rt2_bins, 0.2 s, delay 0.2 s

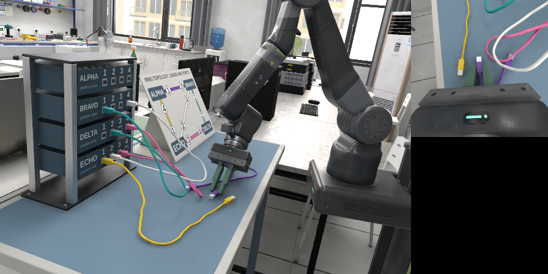R 453 240 18, 19 62 -76, 96 -30 0, 13. Camera 374 1061 414, 15 -94 -29, -98 -18 11

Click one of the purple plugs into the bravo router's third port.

0 125 117 135 128 128 127 254
